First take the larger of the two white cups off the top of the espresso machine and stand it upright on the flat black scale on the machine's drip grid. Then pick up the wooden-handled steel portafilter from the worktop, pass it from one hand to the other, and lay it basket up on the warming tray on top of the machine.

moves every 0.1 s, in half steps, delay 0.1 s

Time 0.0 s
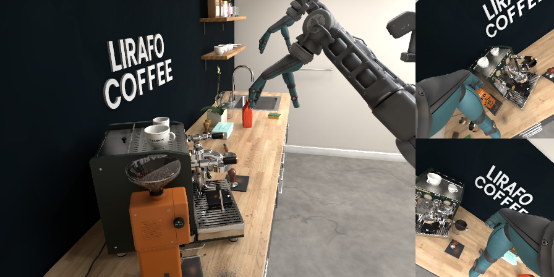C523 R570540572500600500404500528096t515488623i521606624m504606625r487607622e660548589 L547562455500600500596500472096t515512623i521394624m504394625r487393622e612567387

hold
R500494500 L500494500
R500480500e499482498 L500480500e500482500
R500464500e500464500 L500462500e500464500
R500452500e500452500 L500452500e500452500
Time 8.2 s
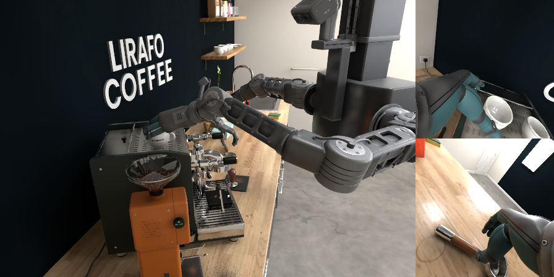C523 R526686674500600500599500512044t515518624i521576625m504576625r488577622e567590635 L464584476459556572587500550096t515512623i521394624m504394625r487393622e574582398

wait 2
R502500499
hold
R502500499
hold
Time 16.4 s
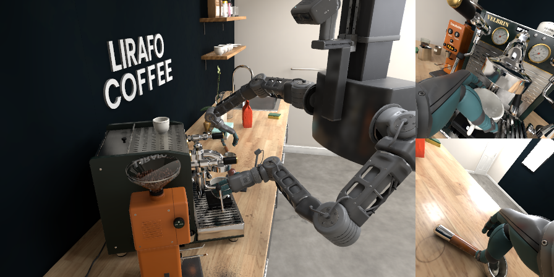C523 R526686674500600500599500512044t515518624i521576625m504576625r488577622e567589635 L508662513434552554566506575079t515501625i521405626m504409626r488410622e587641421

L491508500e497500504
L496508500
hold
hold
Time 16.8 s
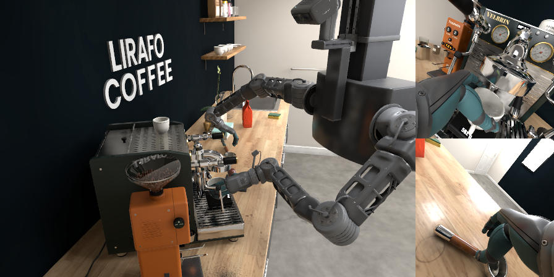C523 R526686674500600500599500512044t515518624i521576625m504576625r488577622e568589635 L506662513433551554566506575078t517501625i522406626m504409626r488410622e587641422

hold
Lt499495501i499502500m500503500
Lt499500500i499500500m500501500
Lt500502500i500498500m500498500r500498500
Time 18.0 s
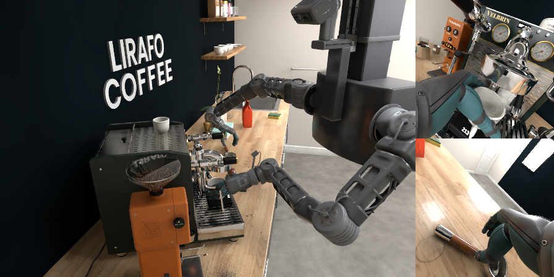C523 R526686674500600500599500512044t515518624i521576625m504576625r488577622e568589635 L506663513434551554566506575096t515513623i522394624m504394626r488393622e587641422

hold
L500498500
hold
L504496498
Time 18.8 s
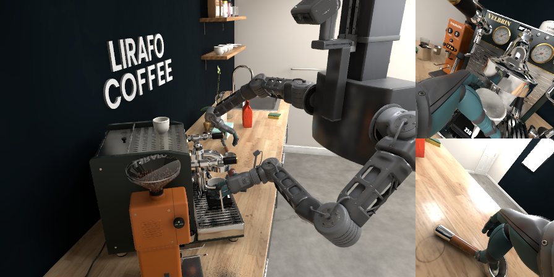C523 R526686674500600500599500512044t515518624i521576625m504576625r488577622e568589635 L508662512434551554566506575096t515513623i522394624m504394626r488393622e587641420

L552484475e518500467
L566484484e520504473
L577484494e521510483
L585488506e522516494
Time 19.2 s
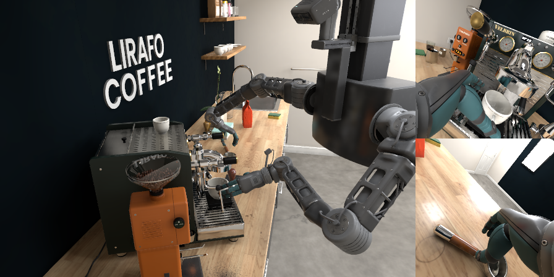C523 R526686674500600500599500512044t515518624i521576625m504576625r488577622e567589635 L522658508434551554566506575096t515513623i521394624m504394626r488393622e593642413

L582490510e519516502
L567492510e516514506
L545494507e512510506
L524498504e506506504
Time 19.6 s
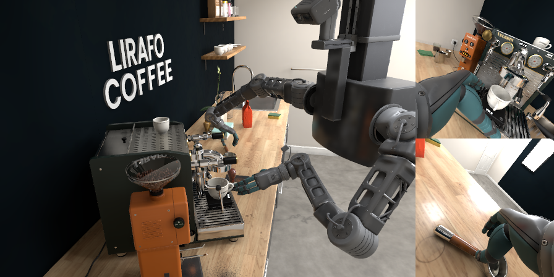C523 R526686674500600500599500512044t515518624i521576625m504576625r488577622e568589635 L535656509434552554566506575096t515513623i521394624m504394626r488393622e595645413

Le501502502
hold
L500500500
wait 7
Lr500505501
Li501500500m501500500r500529499
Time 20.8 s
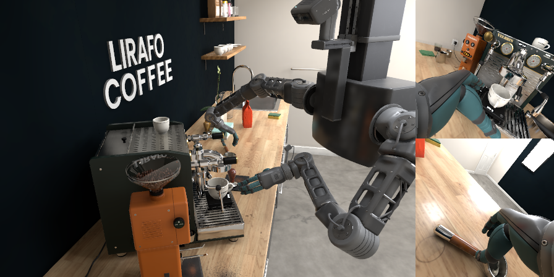C523 R526686674500600500599500512044t515518624i521576625m504576625r488577622e568589635 L537656510434551554566506575096t515513623i521394624m504394626r488393622e596645414

Li502500500m502500500r501560477
Lr502559451
Lr504534449
Lr502509468
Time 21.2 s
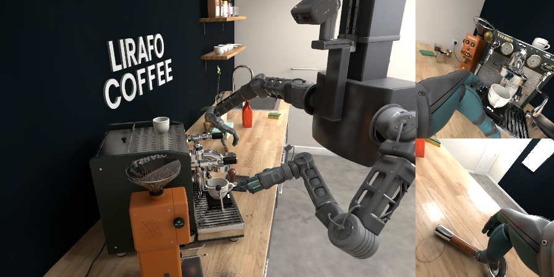C523 R526686674500600500599500512044t515518624i521576625m504576625r488577622e568589635 L537656510434552554566506575096t515512623i523394624m506394626r490458589e596645414

Lr500501487
Lr500500495
Lr500500497
hold
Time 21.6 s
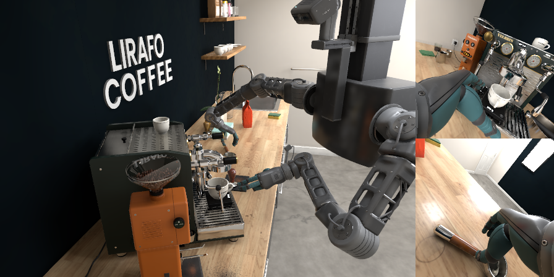C523 R526686674500600500599500512044t515518624i521576625m504576625r488577622e568589635 L537656510434552554566506575096t515513623i523394624m506394626r490460566e596645414

hold
hold
hold
hold
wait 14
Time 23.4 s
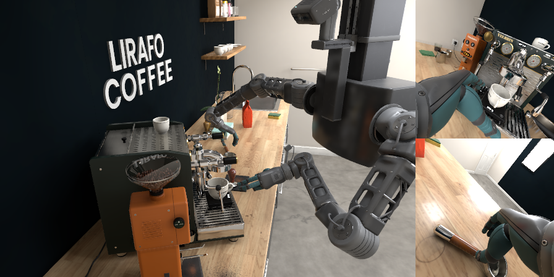C523 R526686674500600500599500512044t515518624i521576625m504576625r488577622e568589635 L537656510434551554566506575096t515513623i523394624m506394626r490460566e596645414

hold
hold
hold
hold
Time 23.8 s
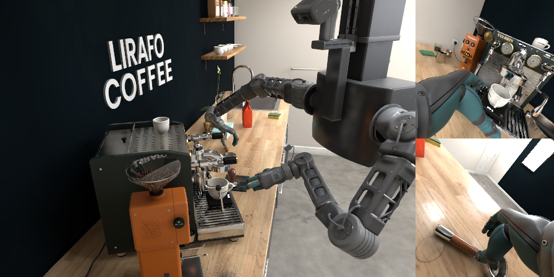C523 R526686674500600500599500512044t515518624i521576625m504576625r488577622e568589635 L537656510434551554566506575096t515513623i523394624m506394626r490460566e596645414

hold
hold
hold
hold
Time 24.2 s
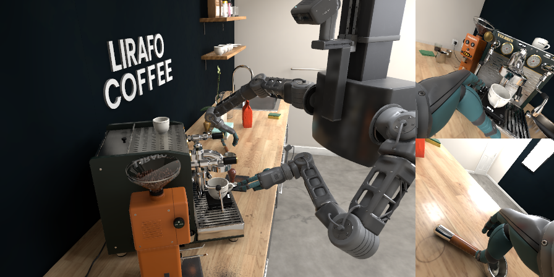C523 R526686674500600500599500512044t515518624i521576625m504576625r488577622e568589635 L537656510434552554566506575096t515513623i523394624m506394626r490460566e596645414

hold
hold
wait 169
R500504500
R499510498500502500500
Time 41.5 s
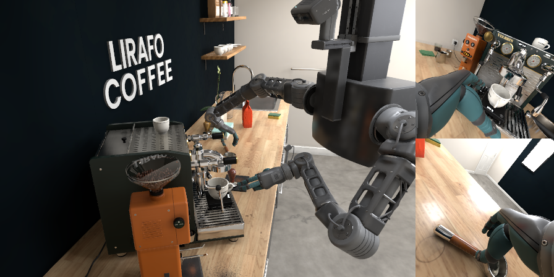C523 R526686674500600500599500512044t515518624i521576625m504576625r488577622e568589635 L537656510434551554566506575096t515513623i523394624m506394626r490460566e596645414

R496520497
R495530498500502500500
R495538498500502500500
R496542495500502500500e472526482
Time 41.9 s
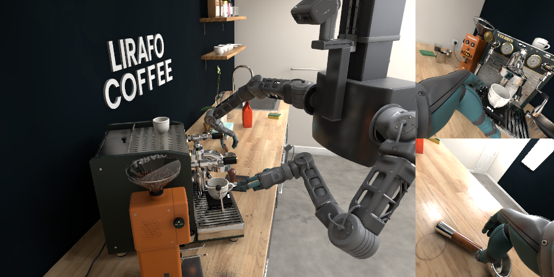C523 R525691674500600500599500510044t515518624i521576625m504576625r488577622e564591633 L537656510434552554566506575096t515513623i523394624m506394626r490460566e596645414

R496542495500502500500
R499538498500502500500r500496500
R495528498t501508499i500495499m500498499
R497520499t500503500i500497500m500497500
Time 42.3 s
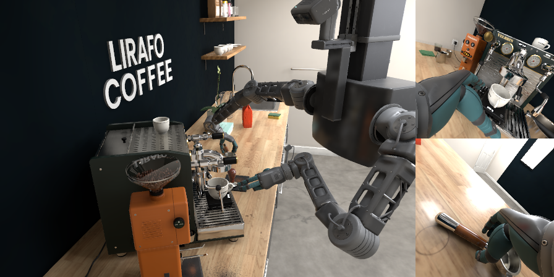C523 R525699673500600500600500509043t515518624i521576625m504576625r488575622e558596630 L537656510434552554566506575096t515513623i523394624m506394626r490460566e596645414

R500512500t501511498i500494499
R501506502t499499501i500500501
R500508500t500510498i500495499m500498499r500496500
Rt501519495i500488498m500494499r500495500
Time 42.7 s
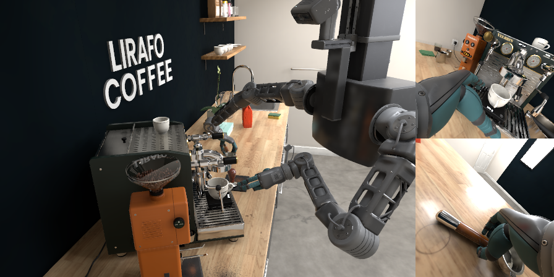C523 R525701673501600500600499509032t515525624i520571625m504573625r488573622e557598628 L537656510434551554566506575096t515513623i523394624m506394626r490460566e596645414

Rt503528490i500483496m500491498r500495500
Rr500497500
Rt502519493i500486497m500493499r500496500
Ri500485496r500496500
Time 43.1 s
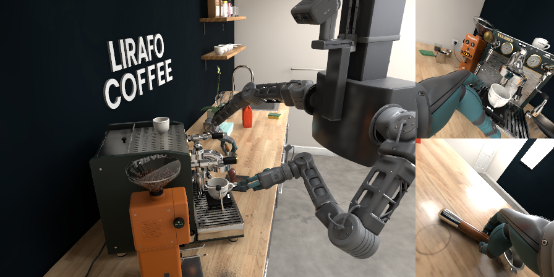C523 R525701673501600500600499509015t516537621i520566624m504568624r488568622e556598628 L537656510434551554566506575096t515513623i523394624m506394626r490460566e596645414

Rt502519493i500484496m500493498r500496500
Rt502521492i500483496m500492498r500496500
Rt502521491i500483495
Rt502522491m501492498r500495498
hold
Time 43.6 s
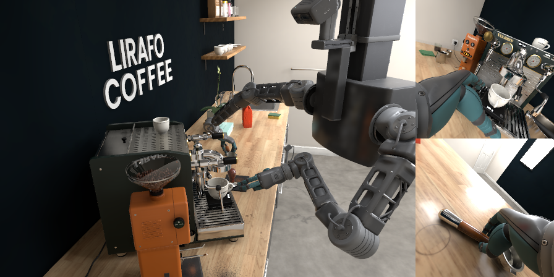C523 R525701673501600500600499509015t516536622i521565624m504566625r487563622e557598628 L537656510434551554566506575096t515513623i523394624m506394626r490460566e596645414

R496506497
Rt502523490i499482495m500492497
hold
hold
Ri500483494r500498500
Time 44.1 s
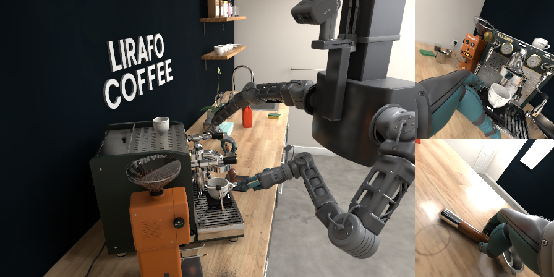C523 R525701673501600501600499509015t516536622i520565625m504566625r487562621e557598628 L537656510434551554566506575096t515513623i523394624m506394626r490460566e596645414

hold
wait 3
R496502497 Lt500486502i500514502m500510500
R496498497 Lt500483502i500516502m500512500
R496484495499496503500 Lt500485501i500514501m500511500
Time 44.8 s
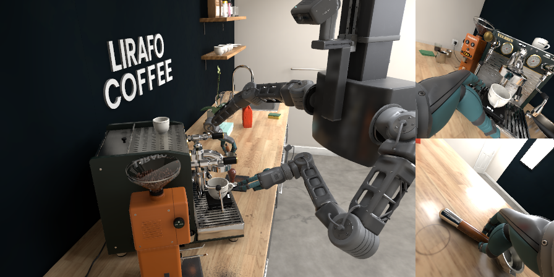C523 R525701673501600500600499509015t516536623i521565625m504566625r487562622e557598628 L537656510434552554566506575091t515506624i523401626m506399626r490460566e596645414

R497468493499492503500 Lt500490500i500510500m500511500
R498448492500486500500 Lt500490500i500509500m500511500
R498432487500480500500 Lt500489500i500510500m500512500
R496424478500472500500 Lt500496500i500508500m500511500
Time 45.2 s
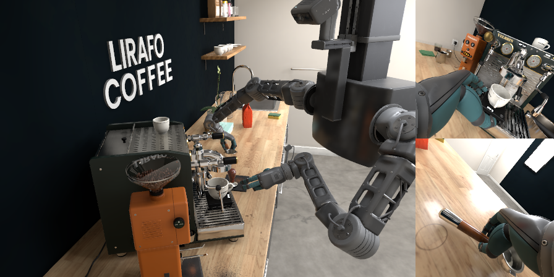C523 R524694671500600500599500516015t516536623i521565625m504566625r487562622e561593632 L537656510434551554566506575061t515490625i523416626m506413626r490460566e596645414

R494424474500464500500 Lt500498500i500504500m500505500
R490426474500460500500 Lt500498500i500503500m500505500
R486428476500460500500
R486432476500460500500 Lt500497499
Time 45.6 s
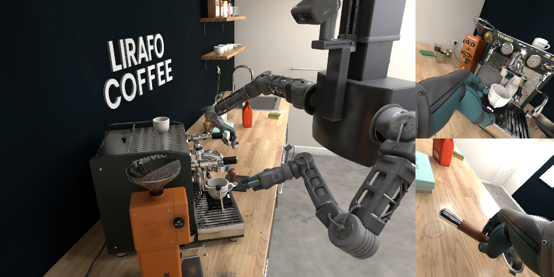C523 R523678666500600500591500540015t516536623i521565625m504566625r487562622e575587638 L537656510434552554566506575049t515486625i523422626m506421626r490460566e596645414

R487436477500460500500 Lt500496499i500503499m500503499r500500499
R486438476500460500500t501524489i499482494r501498500e536496510 Lt500499500i500500499m501500500r500500499
R484438475500462500500e532498507 Lr500500501
R482438471500460500500e529496506 Lr500500501
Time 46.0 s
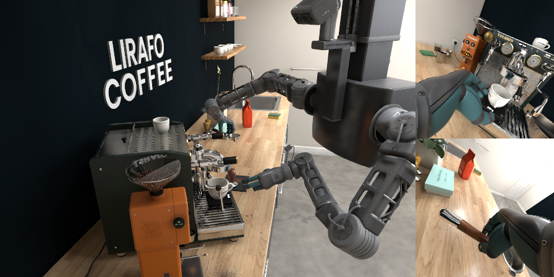C523 R520666661500600500576500565015t516536623i521565625m504566625r488562622e584584640 L537656510434552554566506575044t515483624i523424625m506424625r490460565e596646414

R484436470500460500500e529494504 Lm500499500
R484436466500460500500e526496503
R482438462500460500500
R480438458500460500500
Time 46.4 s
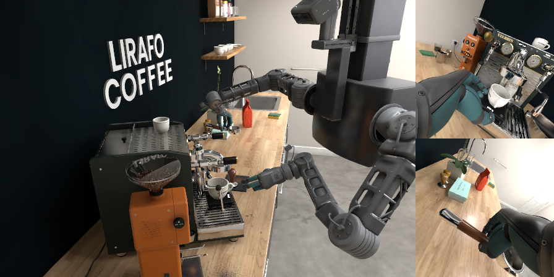C523 R517653654500600500555500583015t516536623i521564625m504566625r488562622e590584641 L537656510434552554566506575046t515484625i523423625m507423626r490460566e596645414

R482438458500460500500
R483438455500460500500
R482440453500460500500
R481440451500460500500e507504501
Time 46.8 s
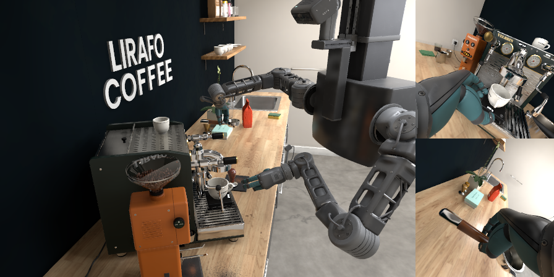C523 R513641645500600500529500596015t516536623i521564625m504566625r488562622e594582642 L537656510434552554566506575046t515484625i523423625m507422626r490460566e596645414

R483440450500460500500
R484442448500460500500
R483444446500460500500
R484446443498460501500
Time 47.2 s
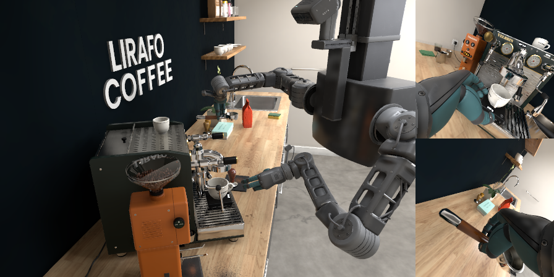C523 R510629634500600501501499600015t516536623i521564625m504566625r488562622e595582642 L537656510434552554566506575046t515484625i523423625m507422626r490460566e596645414

R485448441498460501500
R485448441500460500500
R484448439500460500500 L499498503
R486450438500460500500e485506501 L501490506498500501500
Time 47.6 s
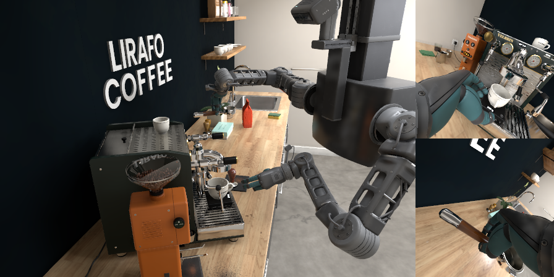C523 R507619622500600500472500596015t516536623i521564625m504566625r488562622e594582642 L537656510434552554566506575046t515484625i523423625m507422626r490460566e596645414

R488452437500460500500e479510499 L504480509496502500500
R489454434500460500500 L509462518489508501500
R489456430498460501500 L512446525485512501500e468484522
R489458430498460501500 L517422536479514501500e453476536
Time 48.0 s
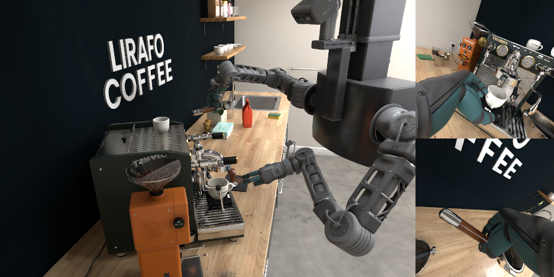C523 R504609606500600500443500582015t516536623i521564625m504566625r488562622e588583641 L539649513436555554569511571046t515484625i523423625m507422626r490460566e592644417

R491458429500460500500 L520408542474516501500e445468548
R491460429501460502500 L514398540474518501500e444462549
R493462428501460502500 L506398531476518500500e445456544
R493466426500460500500 L493396512476516500500e449452528
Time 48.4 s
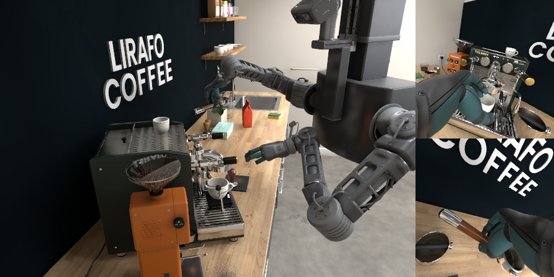C523 R503602593500600500425499566015t516536623i521565625m504566625r488562622e583583640 L542632520441563551576522561046t515484625i523423625m507422626r490460566e584638424

R494468423500460500500 L480396496479514501500e456448514
R494470421498460501500 L464398480482512500500e463446496
R495470420498460501500 L455400470485512501500e469444486
R495472420500460500500 L452400463485512501500e474446479
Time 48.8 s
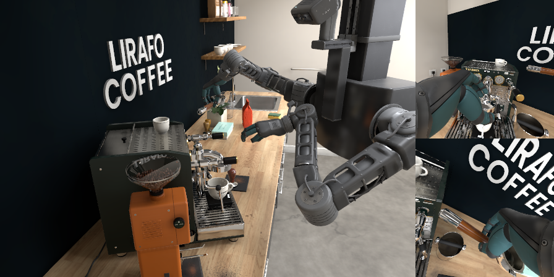C523 R502596577500600500409500541015t516536623i521565625m504566625r488562622e574582638 L538612518446570547582530550046t515484625i523423625m507422626r490460566e574628427

R497474419500460500500 L451400461485510501500e475446481
R498478417500460500500 L448400460485510501500e473426471
R498480417498460501500 L449400462486510502500e472396456
R496482413497460499500 L451406466486510502500e479374441
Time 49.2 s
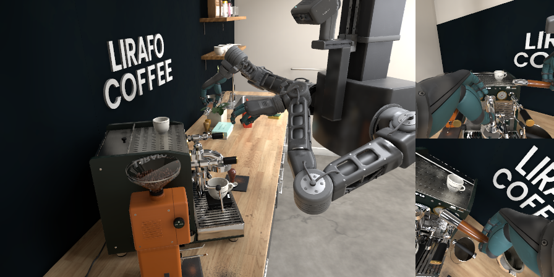C523 R501591558500600500401500510015t516536623i521565625m504566625r488562622e562579632 L526589509450575542585536538046t515484625i523423625m507422626r490460566e567610420

R497484415499460498500 L452418474487508502500e489372445
R499486414500462500500 L455440488489508501500e497398461
R499488419498464501500 L457466503491506500500e500426478
R501490428498468501500 L461496521e497452499
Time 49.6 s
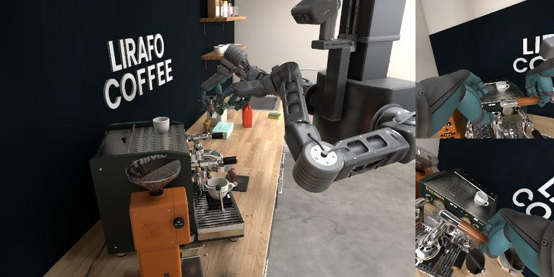C523 R501589542500600500401500486014t516536622i521565625m504566625r488562622e553577627 L518576506452578539587539531046t515484625i523423625m507422626r490460566e566591413

R499492443500474500500 L464514532e493474514
R499496461500482500500 L471526536
R500494476500488500500 L478524533
R499496489 L484520523
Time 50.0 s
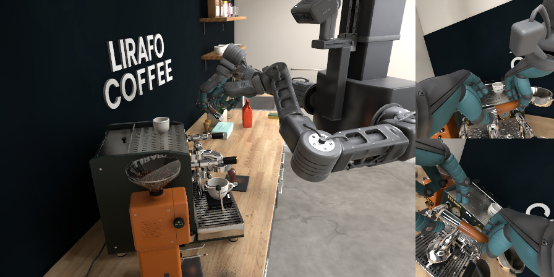C523 R501588532500600500405500470015t516536622i521565625m504566625r488562622e546576621 L511579512452579538587539530046t515484625i523423625m507422626r490460566e565585415

L491512513
R498496501498500501500t500525489i499481493
L499502503
hold
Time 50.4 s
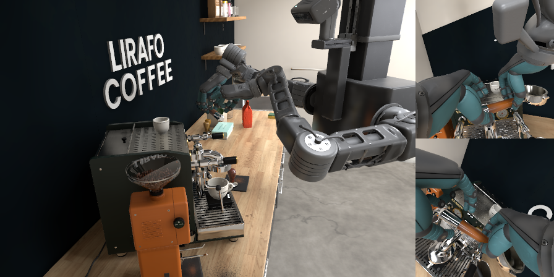C523 R501588531500600500405500468014t515536623i521564625m504566625r488562622e546576621 L510581514452579538587539530046t515484625i523423625m507422626r490460566e564586417

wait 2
R500498500
L498500501
L496504502
L494510507498500501500
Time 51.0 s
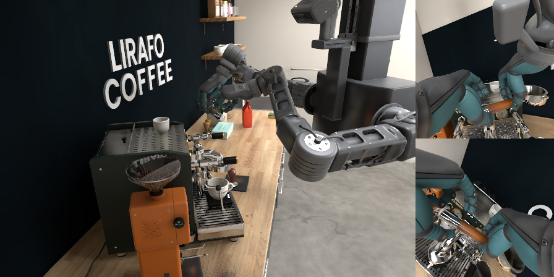C523 R501588531500600500405500468014t515536623i521564625m504566625r488562622e546576621 L510582514452579538587539530046t515484625i523423625m507422626r490460566e564586418

L491518513
L486522518
L484526518497498499500
L486524518
